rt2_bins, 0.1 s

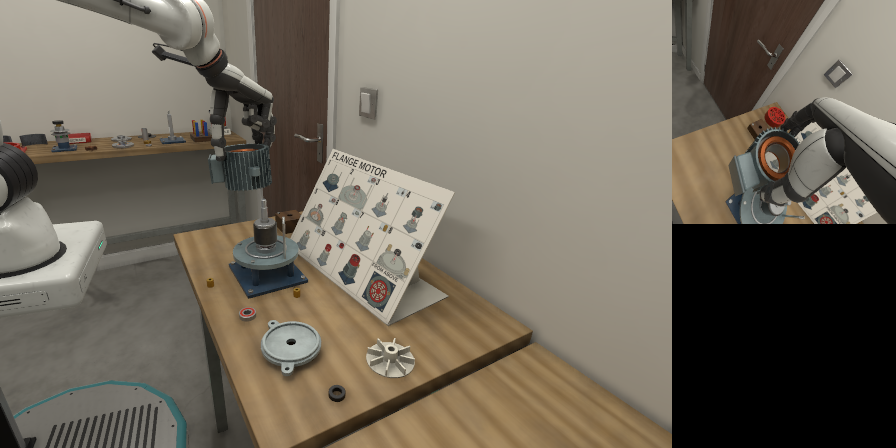R 545 46 298, 1 1 -100, 80 61 1, 112, tips 22 2 177, 33 136 181, 8 135 178, -14 60 80, -31 60 73. Base. Camera 459 -889 512, 30 86 -41, 95 -32 3

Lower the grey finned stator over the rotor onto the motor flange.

0 131 115 132 128 129 139 73 128 128 128 128 128 128 128 128 128 128 128 128 128 128 128 128 128 128
